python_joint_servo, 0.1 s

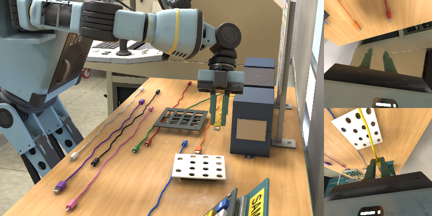R joints 116 34 -103 60 -110 92 -66, 645 -412 155, 3 -50 -87, 100 6 0, 15. L joints 138 70 -122 127 -118 89 -66, 447 414 177, 29 42 -86, -82 57 0, 32. Torso joints 428. Base. Camera 756 -1400 528, -23 92 -33, 97 25 0
right.servo_j([2.027, 0.588, -1.799, 1.045, -1.921, 1.606, -1.153])
right.gripper.move(0.015)
left.servo_j([2.408, 1.221, -2.130, 2.223, -2.062, 1.557, -1.160])
left.gripper.move(0.032)
torso.move(0.428)
base.move(0.000, 0.000, 0.000)

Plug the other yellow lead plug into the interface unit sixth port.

right.servo_j([2.061, 0.645, -1.803, 1.196, -1.944, 1.590, -1.207])
right.gripper.move(0.000)
